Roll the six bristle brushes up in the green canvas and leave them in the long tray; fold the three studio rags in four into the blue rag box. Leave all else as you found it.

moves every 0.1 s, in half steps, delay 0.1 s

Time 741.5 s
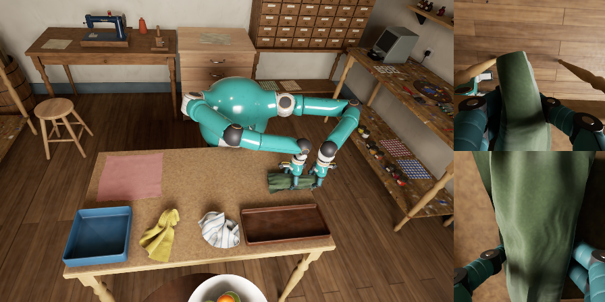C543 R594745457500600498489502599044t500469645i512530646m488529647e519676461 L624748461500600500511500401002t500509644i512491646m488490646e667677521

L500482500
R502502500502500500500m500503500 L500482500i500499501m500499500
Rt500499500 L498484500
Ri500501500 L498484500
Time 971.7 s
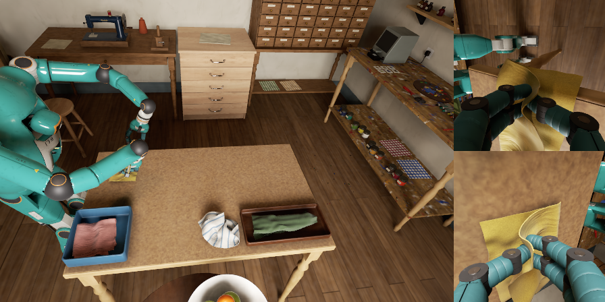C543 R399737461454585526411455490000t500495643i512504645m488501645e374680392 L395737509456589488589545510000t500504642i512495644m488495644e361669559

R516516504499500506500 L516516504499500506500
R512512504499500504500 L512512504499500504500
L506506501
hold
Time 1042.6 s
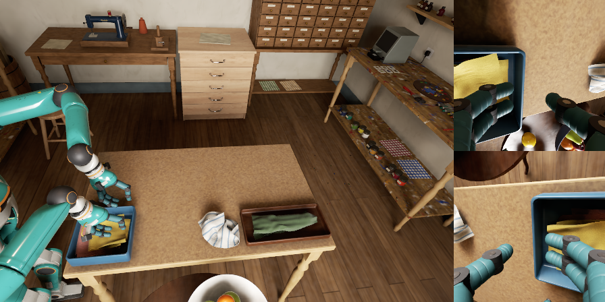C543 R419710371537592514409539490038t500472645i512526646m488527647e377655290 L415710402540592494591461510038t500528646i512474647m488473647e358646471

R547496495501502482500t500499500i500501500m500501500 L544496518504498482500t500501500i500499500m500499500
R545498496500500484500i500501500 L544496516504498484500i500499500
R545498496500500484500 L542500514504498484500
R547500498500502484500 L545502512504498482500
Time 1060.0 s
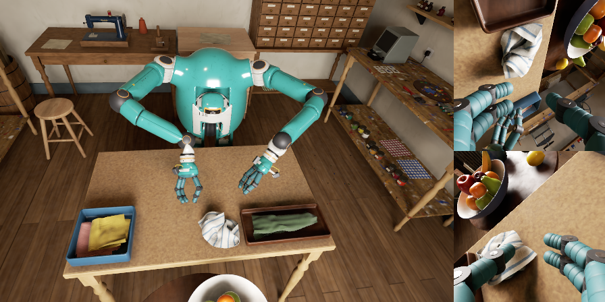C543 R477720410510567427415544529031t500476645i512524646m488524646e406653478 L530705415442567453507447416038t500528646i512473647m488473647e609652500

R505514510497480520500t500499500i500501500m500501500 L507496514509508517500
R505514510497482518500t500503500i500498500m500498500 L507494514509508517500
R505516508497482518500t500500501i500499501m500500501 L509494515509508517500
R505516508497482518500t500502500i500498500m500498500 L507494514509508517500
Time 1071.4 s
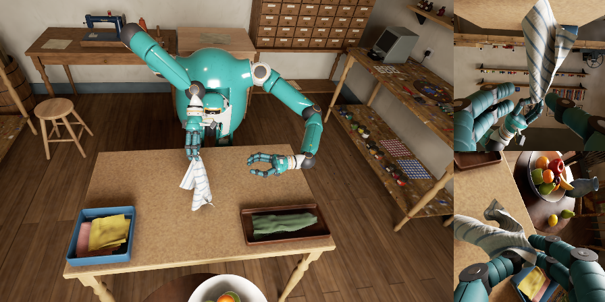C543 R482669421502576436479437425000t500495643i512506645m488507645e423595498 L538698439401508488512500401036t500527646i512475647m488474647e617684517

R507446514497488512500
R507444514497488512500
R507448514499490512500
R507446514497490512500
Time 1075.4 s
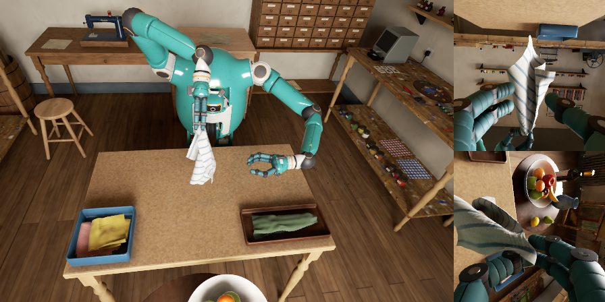C543 R486641428499574433508433426000t500495643i512506645m488507645e423587507 L538698439401508488512500401036t500527646i512475647m488474647e617684517

hold
hold
hold
hold
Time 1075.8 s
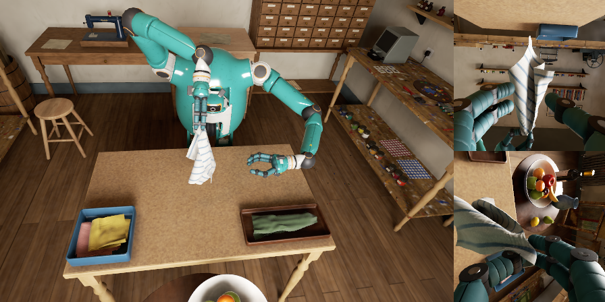C543 R486641428499574433508433426000t500495643i512506645m488507645e423587507 L538698439401508488512500401036t500527646i512475647m488474647e617684517

hold
hold
hold
hold
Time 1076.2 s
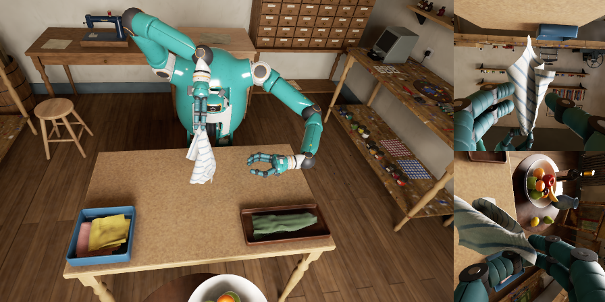C543 R486641428499574433508433426000t500495643i512506645m488507645e423587507 L538698439401508488512500401036t500527646i512475647m488474647e617684517

hold
hold
R500500500500504496500
R500500498502508492500 L498500502500498498500
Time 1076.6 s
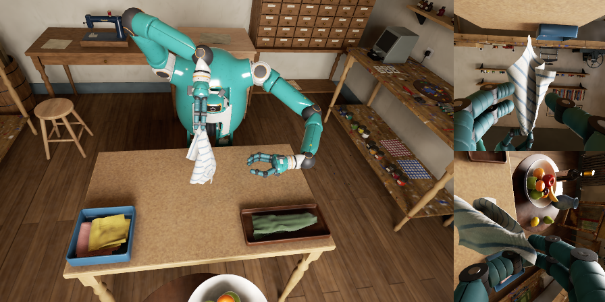C543 R486641428499574433507433426000t500495643i512506645m488507645e423587507 L538698439401508488512500401036t500527646i512475647m488474647e617684517

R500500498503510490500e506496504 L498498502500496496500
R502500500503512490500 L498498502500496496500
R502500500503512488500 L500498504500494496500
R502500498505512488500 L500496504500494498500
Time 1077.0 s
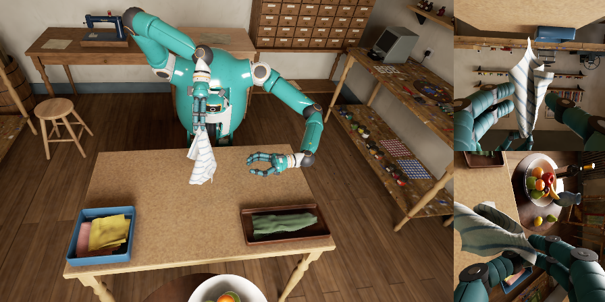C543 R486641428499575434497434425000t500495643i512506645m488507645e424586508 L537698439402510486514500401036t500527646i512475647m488474647e618683518

R502502498505514486500 L498498504500492498500
R502502498505516486500 L498498502500490498500
R502500498505516486500 L498498504500490500500
R502500498505518486500 L498498504500490500500
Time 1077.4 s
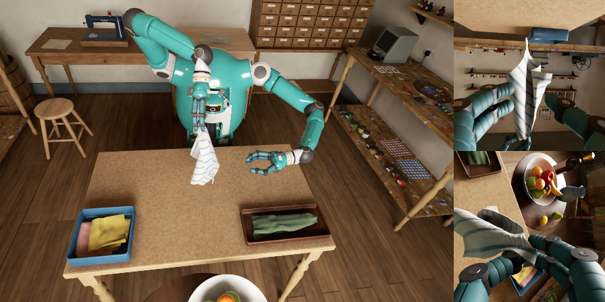C543 R486641428500578437480439423000t500495643i512506645m488507645e424587507 L537698440403511479522500402036t500527646i512475647m488474647e621681522

R502502498505518486500 L498498504500490502500
R502502498505518486500 L498500504500490502500
R502502498505518484500 L498500504500490504500
R502500498505518484500 L498498504500490504500
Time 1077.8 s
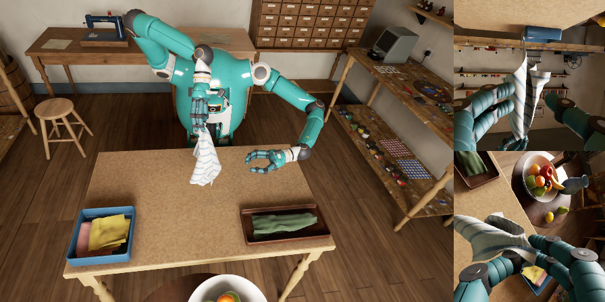C543 R487641428500580440466444425000t500495643i512506645m488507645e425587506 L537697440405510472528500404036t500527646i512475647m488474647e623681524

R500500498505518486500 L498500504500492502500
R500502498505518486500 L498498504500494502500
R502502498505518486500 L500498502500494502500
R502502498505518486500 L500498502500494500500
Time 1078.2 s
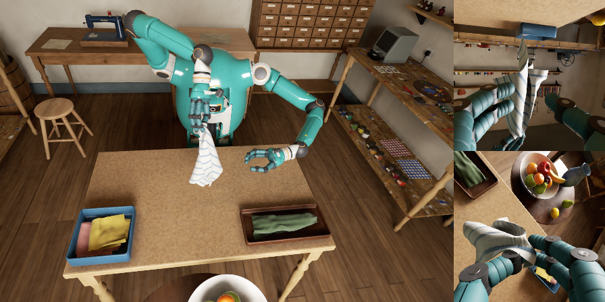C543 R487642427501582443450451429000t500495643i512506645m488507645e426588506 L536697441406508467534501406036t500527646i512475647m488474647e624682527

R502502498505518486500 L498500502500494500500
R500502498505518486500 L498500502500494500500
R502502498505518486500 L498500502500494500500
R502502498505520486500 L498498504500492500500
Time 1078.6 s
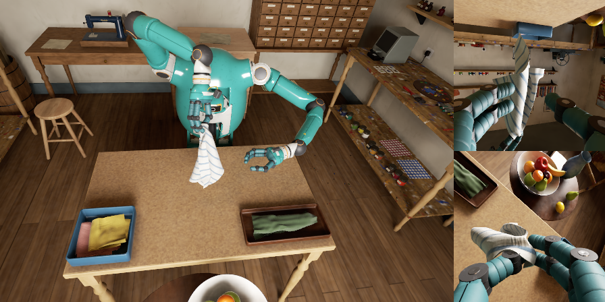C543 R487642427502584445436459435000t500495643i512506645m488507645e426588505 L536697441408508462538500408036t500527646i512475647m488474647e625682529

R502502498505520486500 L498498504500492500500
R500502498505520486500 L500498502500494500500
R500502496505520486500e506498500 L500498502500494498500
R500502496505520486500 L498500502500494498500
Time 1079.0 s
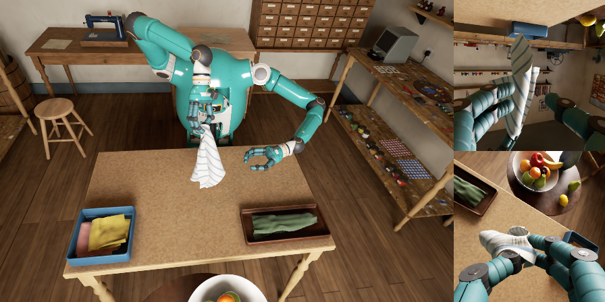C543 R488643426503585448423469444000t500495643i512506645m488507645e427589504 L536697442410508457543500410036t500527646i512475647m488474647e626682531

R502502498505520486500 L498500502500494500500
R502504498505520486500 L498502504500494500500
R502502496505522486500 L498498502500494500500
R502500496503520488500 L498498502500494500500
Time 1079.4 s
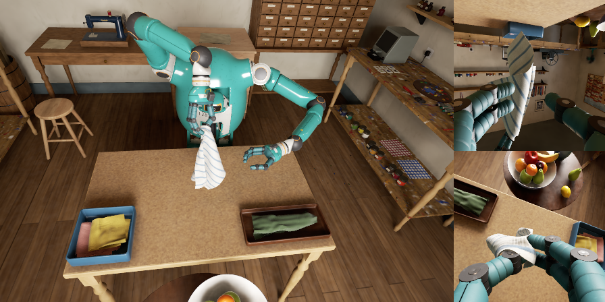C543 R488643426505587450411481458000t500495643i512506645m488507645e428589504 L535696442412509453548500412036t500527646i512475647m488474647e627681533

R500502498502512492500
hold
hold
hold
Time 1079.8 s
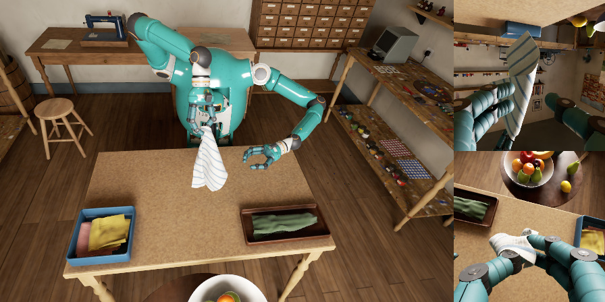C543 R488644425505587451408484463000t500495643i512506645m488507645e428589503 L535696442413509451549500413036t500527646i512475647m488474647e627681533

hold
R500500500502510496500 L500498500500498500500
R502502498503518490500 L498498502500496500500
R502502498503522488500 L498498504500494500500
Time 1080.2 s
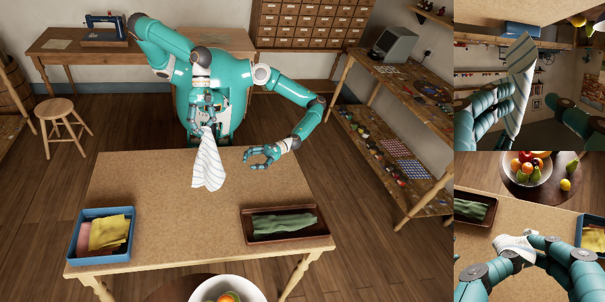C543 R488644425505587452407487467000t500495643i512506645m488507645e429589503 L535696442414509450550500413036t500527646i512475647m488474647e627681533

R500502498505522488500 L498500502500494500500
R502502498505522488500 L500500502500494500500
R502502498503520488500 L500500502500494500500
R502502498503522488500 L498498502500494500500
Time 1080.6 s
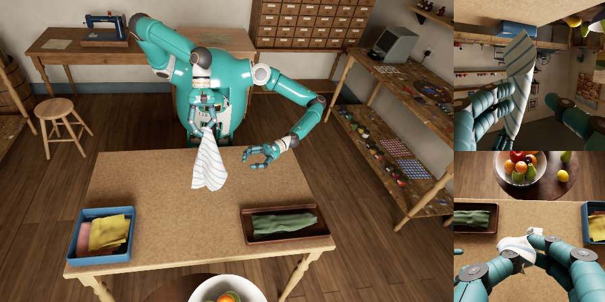C543 R489644425505588453402496482000t500495643i512506645m488507645e430589503 L535696443416509447554500416036t500527646i512475647m488474647e627681535

R500500498503522488500 L498498504500494500500
R500502498503522488500e510494505 L498500504502494498500
R500500498503524488500 L498498502500492498500
R502500500503524488500 L498498502500492500500
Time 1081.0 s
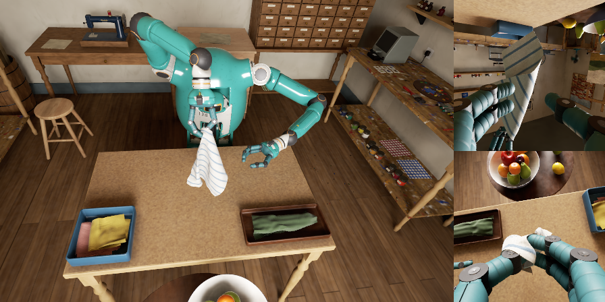C543 R489645425505589454400507501000t500495643i512506645m488507645e431588504 L535696443419510442558500419036t500527646i512475647m488474647e628680536

R502500500503524488500 L498498504500494500500
R502502498503526488500 L498498502500494500500
R502502498503526488500 L498500502500494500500
R502502500503524488500e500502496 L498500502500492500500
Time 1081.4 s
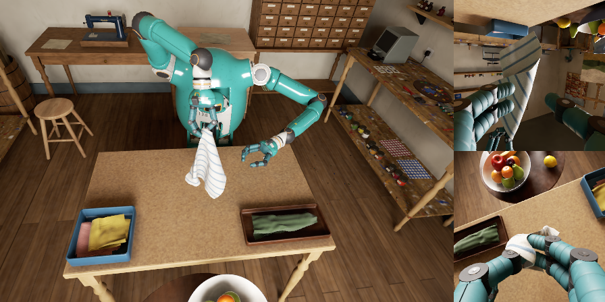C543 R489645424505589455403515520000t500495643i512506645m488507645e433588504 L534695444422510438562500422036t500527646i512475647m488474647e628680536

R500500500503524486500e495506492 L498498504500492500500
R500500498503526488500 L498500504500494500500
R500500498503524488500 L498500502500494500500
R502500500501524488500 L500498502500494500500
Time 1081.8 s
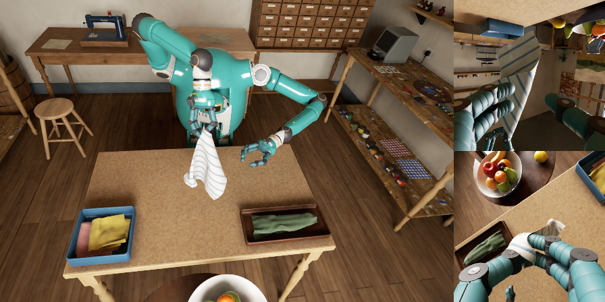C543 R489645424505589456409523536000t500495643i512506645m488507645e433589503 L534695444425510435566500425036t500527646i512475647m488474647e629679537

R502502500503522488500 L498498502500494500500
R502500500503522490500 L498500504500494498500
R500502498502520492500 L498500502500494498500
R502502498500518492500 L498498502500496500500
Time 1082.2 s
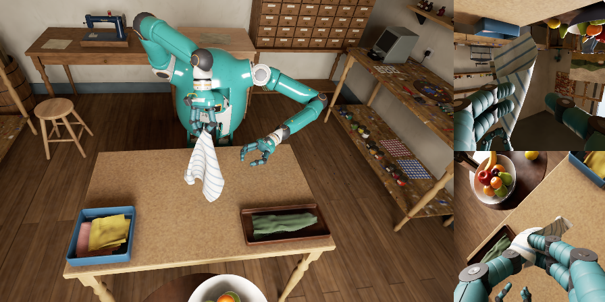C543 R490645424505590456419529551000t500495643i512506645m488507645e434588504 L534695445428510431569500428036t500527646i512475647m488474647e629679537

R502502498500518492500 L498498502500496500500
R500500500502516492500 L500498500500496500500
R500500500502514492500e494504494 L500500500500496500500
R500500500500510494500 L498500502
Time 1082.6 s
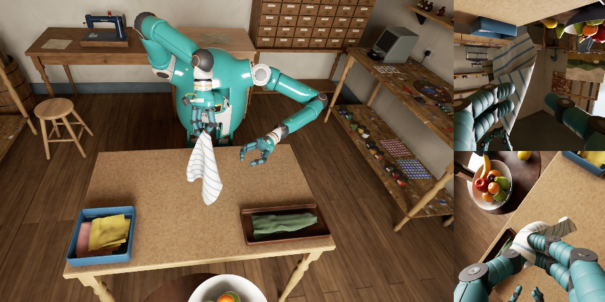C543 R490645424505590456429534562000t500495643i512506645m488507645e434588503 L534695445431510429572500430036t500527646i512475647m488474647e629678537

R500500500500508496500e495504492 L498500502500498500500
hold
hold
R500498500500500500500
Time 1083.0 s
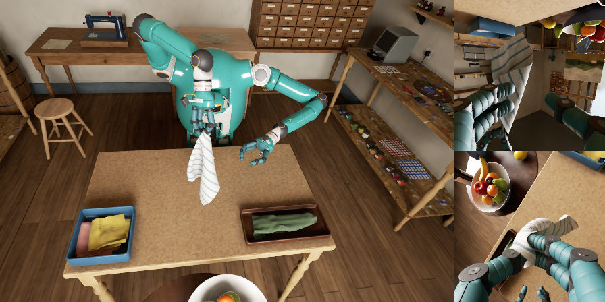C543 R490646424505590456432535564000t500495643i512506645m488507645e433589502 L533695445431510428572500431036t500527646i512475647m488474647e629679537

R500500500
hold
hold
hold
